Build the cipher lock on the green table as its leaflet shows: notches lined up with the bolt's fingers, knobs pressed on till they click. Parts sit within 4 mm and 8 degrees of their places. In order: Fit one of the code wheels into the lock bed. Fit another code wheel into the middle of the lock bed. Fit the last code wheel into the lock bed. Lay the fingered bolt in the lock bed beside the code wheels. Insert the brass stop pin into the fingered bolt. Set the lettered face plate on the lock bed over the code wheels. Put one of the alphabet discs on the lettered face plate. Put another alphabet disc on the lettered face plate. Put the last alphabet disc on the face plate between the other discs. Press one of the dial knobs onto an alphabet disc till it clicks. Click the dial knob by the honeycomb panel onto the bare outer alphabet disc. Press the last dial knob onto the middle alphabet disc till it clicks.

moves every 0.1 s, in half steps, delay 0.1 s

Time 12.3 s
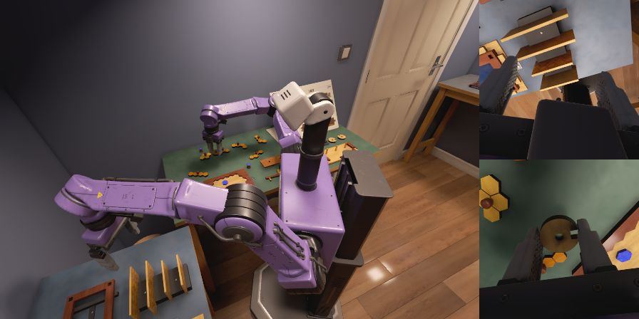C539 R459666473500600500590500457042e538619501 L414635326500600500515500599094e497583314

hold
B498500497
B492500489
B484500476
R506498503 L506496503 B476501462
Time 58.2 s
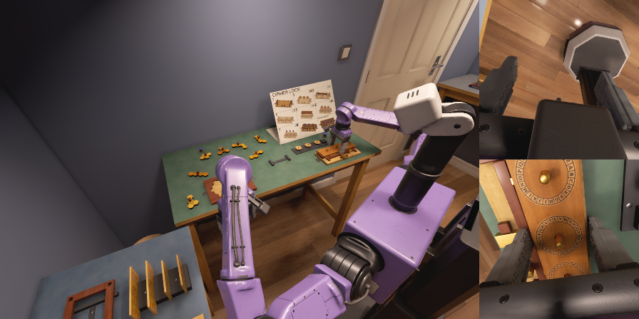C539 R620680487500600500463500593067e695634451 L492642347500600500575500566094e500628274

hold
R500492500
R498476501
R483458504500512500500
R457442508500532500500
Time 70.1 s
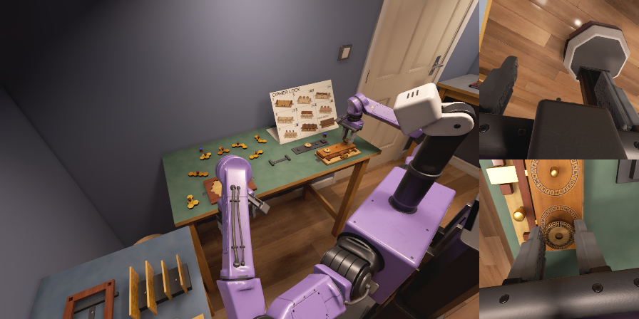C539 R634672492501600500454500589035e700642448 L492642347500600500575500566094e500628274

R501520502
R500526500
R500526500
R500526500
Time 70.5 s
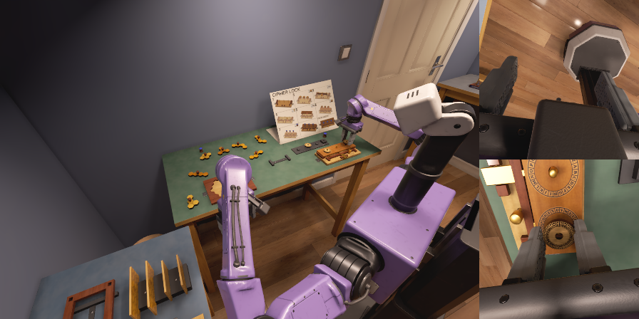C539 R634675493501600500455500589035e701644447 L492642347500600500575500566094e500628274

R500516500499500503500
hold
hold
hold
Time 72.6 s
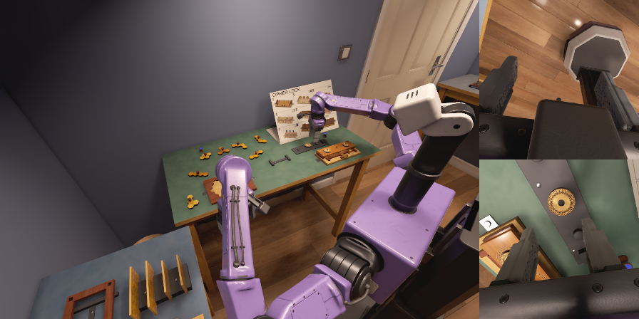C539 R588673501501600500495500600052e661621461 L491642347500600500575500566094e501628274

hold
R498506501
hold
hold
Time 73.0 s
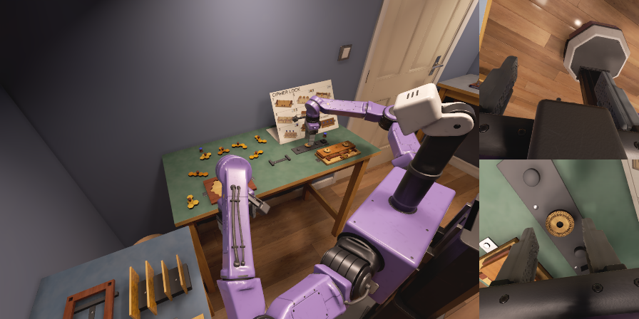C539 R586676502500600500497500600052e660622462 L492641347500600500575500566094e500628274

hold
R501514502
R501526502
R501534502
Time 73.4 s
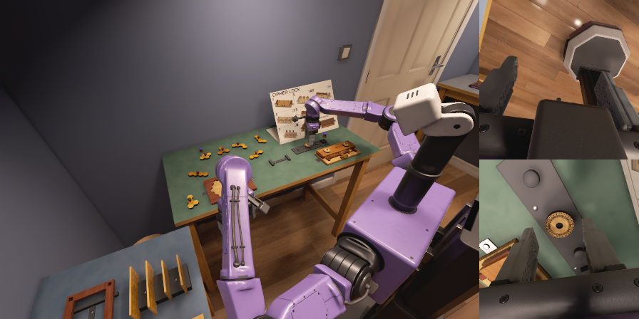C539 R586677502500600500497500600052e660623462 L492642347500600500575500566094e500628274

R500532500
R502522499
hold
R500500500
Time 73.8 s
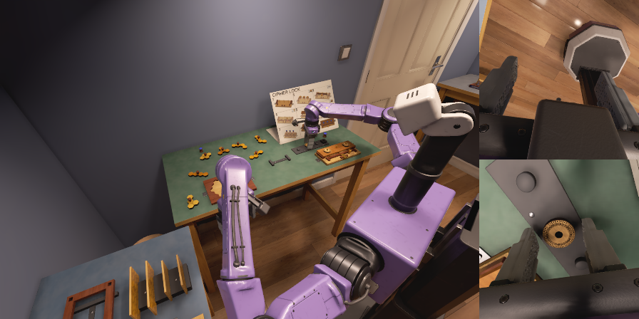C539 R586683502500600500497500600052e660625463 L492642347500600500575500566094e500628274

hold
hold
R500500500500500500460
R500500500500500500460
R500500500500500500465
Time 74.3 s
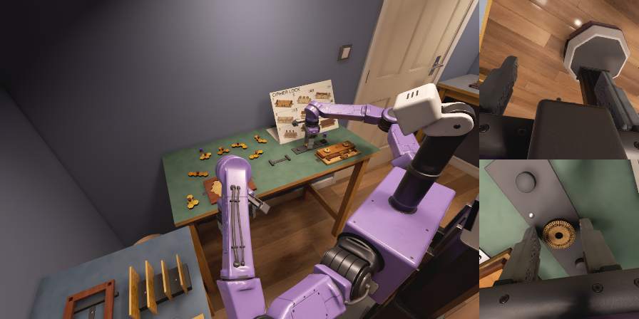C539 R586683502500600500497500600035e660625463 L492642347500600500575500566094e500628274

hold
R500490500
R502474499
R511454495500514500500
R528438488500542500500
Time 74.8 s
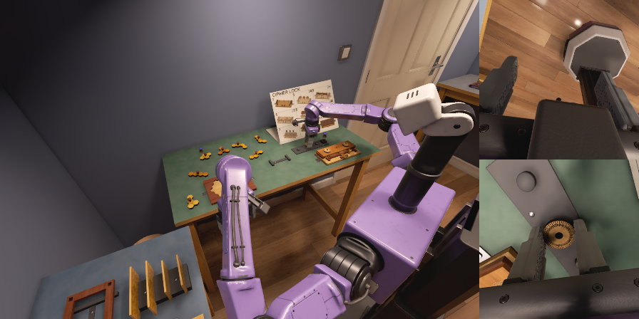C539 R586681502500600500497500600035e660624462 L492642347500600500575500566094e500628274

R547436480500572500500
R561448473500598500500
R571468469500612500500
R572482468498618501500
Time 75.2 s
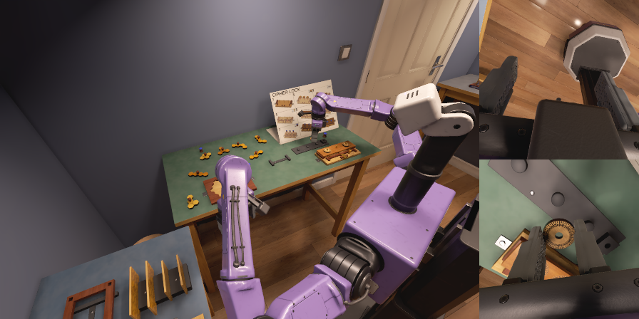C539 R593670499500600500535500594035e668621460 L491642347500600500575500566094e500628274

R572492468498618501500
R572498468497618499500
R574502466499614498500
R576506465499608498500
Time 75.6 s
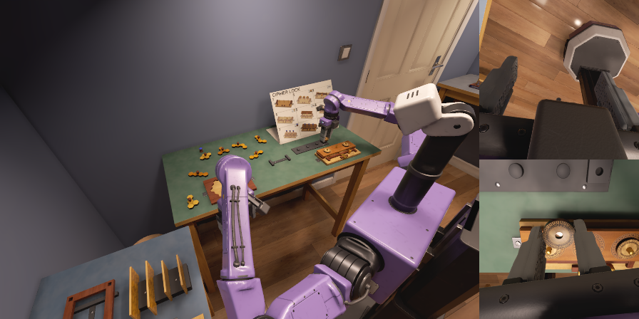C539 R608668492499600500593501537035e685627456 L492642347500600500575500566094e500628274

R566514469499586498500
R549522479497556499500
R528522488499528498500
hold
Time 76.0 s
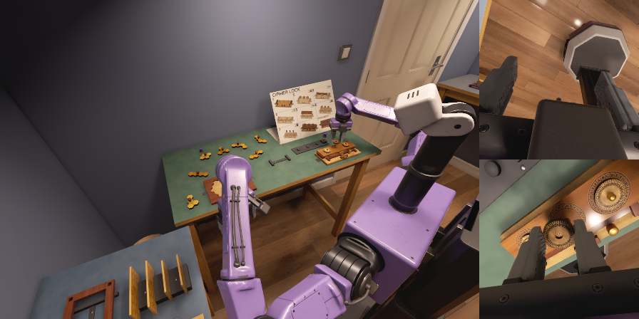C539 R619670487499600500600501491035e693633452 L492641347500600500575500566094e500628274

hold
hold
hold
R500506500
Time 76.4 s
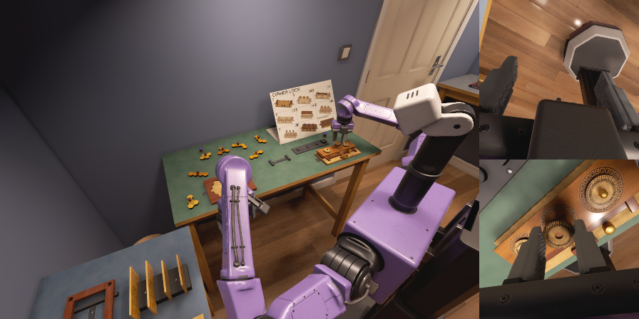C539 R620671487500600500599500486035e694635452 L491642347500600500575500566094e500628274

R502514499498500501500
R502522499
R500526500
R500528500
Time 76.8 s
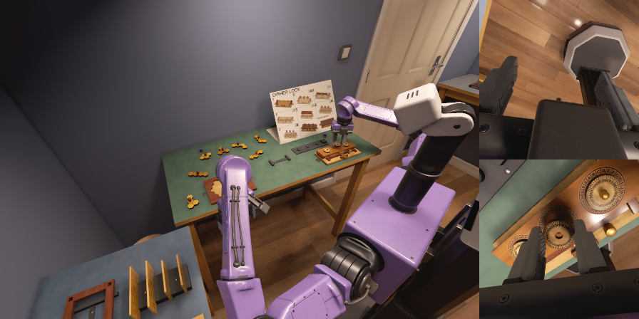C539 R620674487500600499599500486035e694636452 L492642347500600500575500566094e500628274

R500526500
R500516500
hold
hold
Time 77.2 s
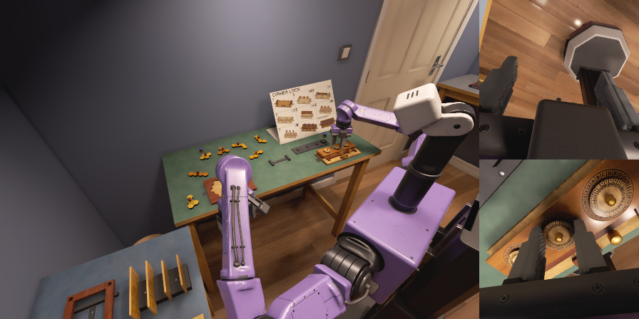C539 R620678487500600499599500486035e695637452 L492642347500600500575500566094e500628274

R500500500500498500517
hold
hold
hold
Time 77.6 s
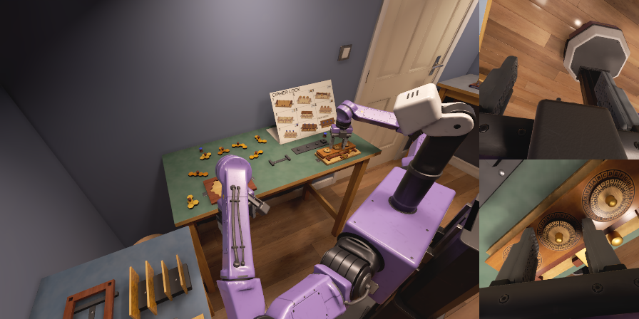C539 R620678487500600499599500487052e695637452 L492642347500600500575500566094e500628274

R500498500
R501488502
R502474506
R499458530
R496450558500502500500
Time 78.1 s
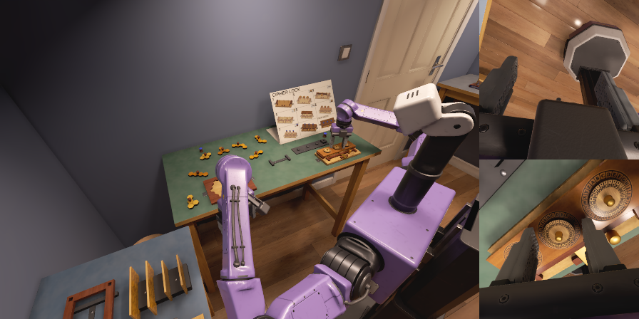C539 R620676487500600499599500487052e695636452 L492642347500600500575500566094e500628274

R494458594e453464523
R494474618500504500500
R494492633
R494504633503504501500
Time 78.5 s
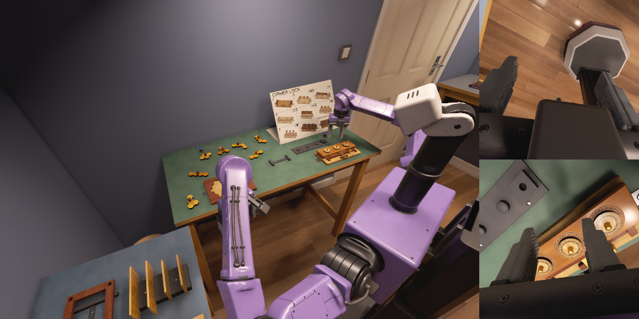C539 R619669502500600499599500486052e687630455 L492642347500600500575500566094e500628274

R495520617
R496532597
R499536566
R499534537
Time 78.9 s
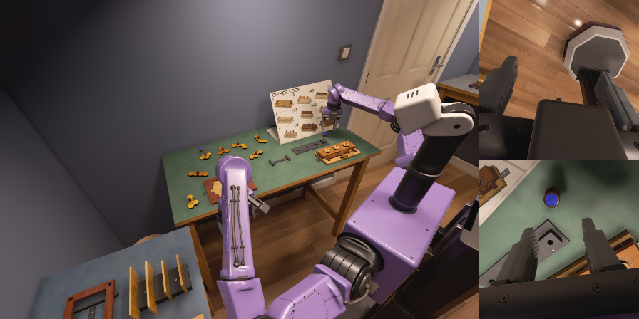C539 R618671523500600499599500484052e672626460 L491642347500600500575500566094e500628274

R500522514
R501510504
hold
hold
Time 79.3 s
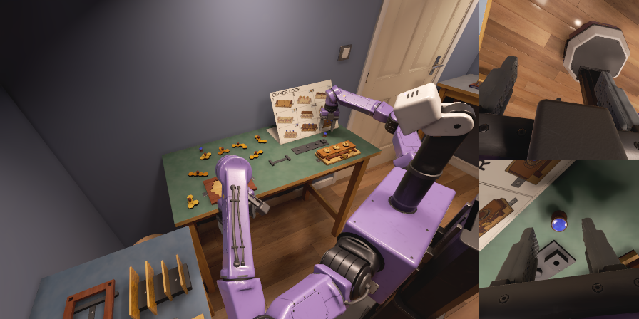C539 R618676528500600500599500484052e669628462 L492642347500600500575500566094e500628274

R500514500500500500488
R500528500
R500540500
R500542500
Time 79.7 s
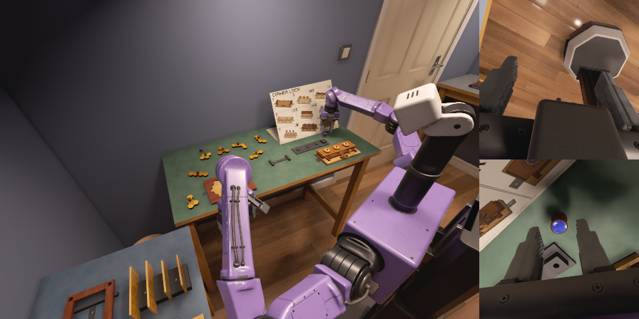C539 R618679528500600500599500484040e670629462 L492642347500600500575500566094e500628274

R500538500
R500532500
R500520500
hold
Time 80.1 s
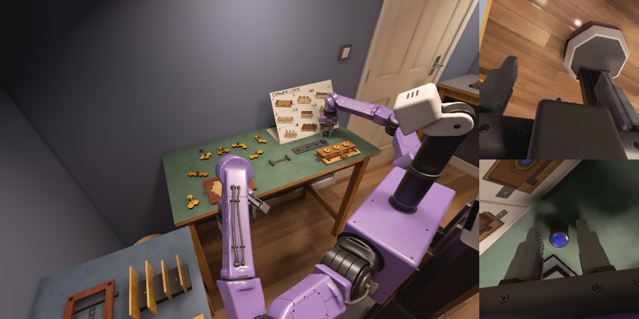C539 R618686528500600500599500484040e670632462 L492642347500600500575500566094e500628274

hold
hold
R500500500500500500460
hold
hold
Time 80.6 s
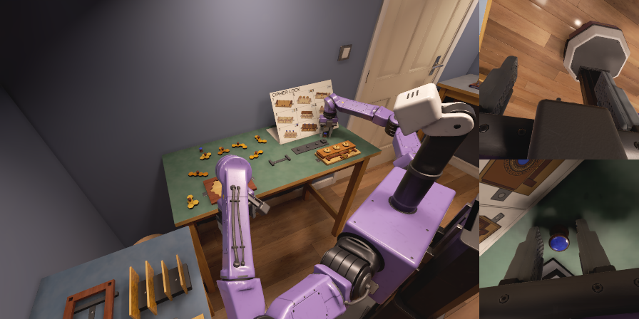C539 R618686528500600500599500484032e670632462 L492642347500600500575500566094e500628274

hold
R500492500
R499480498
R503456493
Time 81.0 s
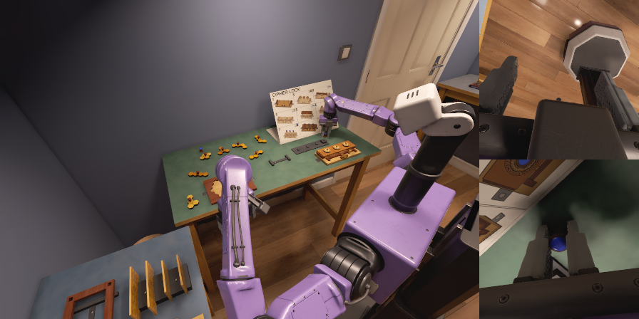C539 R618685528500600500599500484021e670632462 L492642347500600500575500566094e500628274

R509430482
R519418458
R534422426
R547444398499502498500
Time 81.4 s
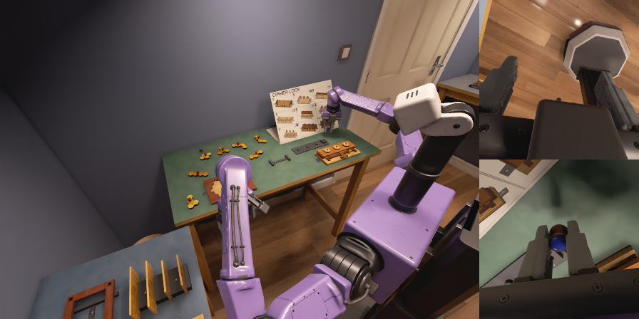C539 R620673524499600500599501484021e673628461 L491642347500600500575500566094e500628274

R556468380
R557490378
R552504385
R540514410
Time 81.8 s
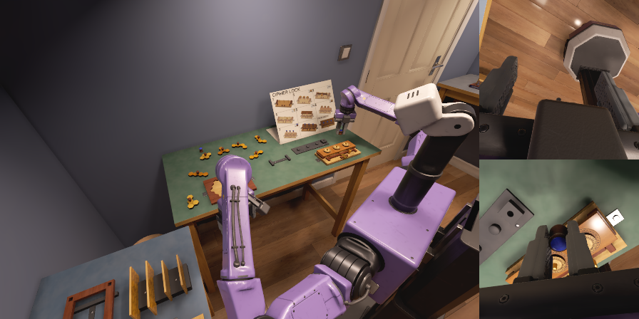C539 R630667503499600501599501483021e692632453 L492642347500600500575500566094e500628274

R524522440
R513522469
hold
hold
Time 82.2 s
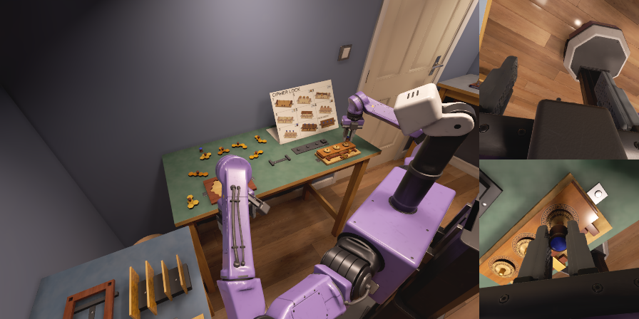C539 R634671493500600500599500483021e700642448 L492642347500600500575500566094e500628274

hold
hold
R500506500
R500510500
R500518500
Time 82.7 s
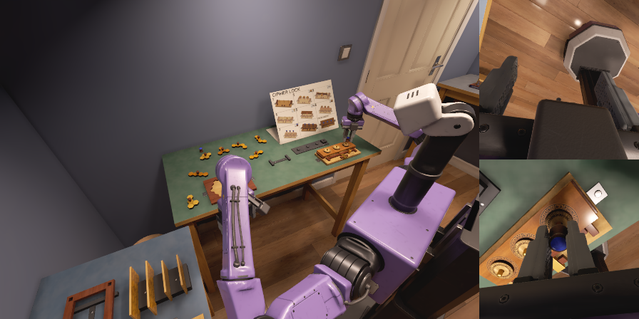C539 R634672493500600500599500483021e700642448 L492642347500600500575500566094e500628274

R500520500
R500524500
R500524500
R500526500500498500500
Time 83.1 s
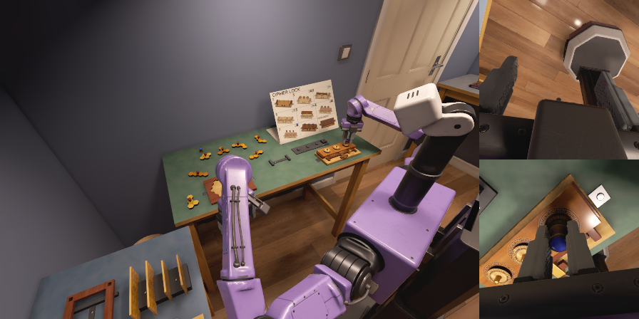C539 R634675493500600500599500483021e701643447 L492642347500600500575500566094e500628274

R499522498
hold
hold
R500508500
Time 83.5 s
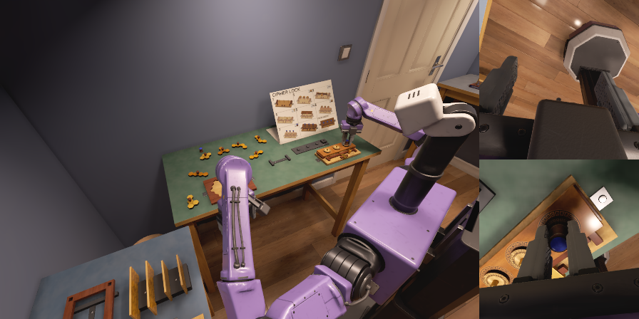C539 R634677493500600501599500484022e701644447 L492642346500600500575500566094e500628274

R500500500
R500498500
hold
hold
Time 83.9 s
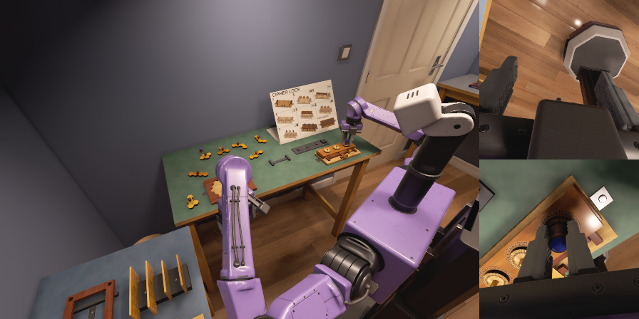C539 R634677493500600500599500484021e701644447 L492642347500600500575500566094e501628274

R500498500500500500519
hold
hold
hold
R500498500
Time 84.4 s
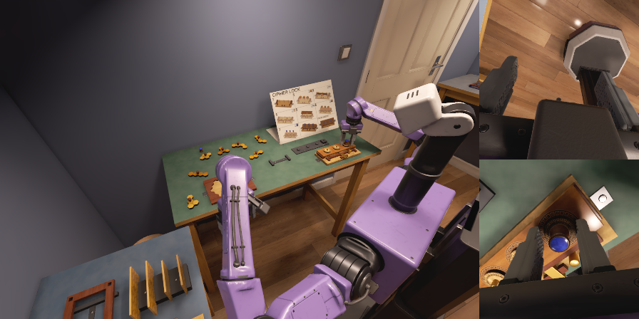C539 R634676493500600500599500484040e701644447 L492642347500600500575500566094e501628274

R500488500
R500472500
R500444500
R499420496
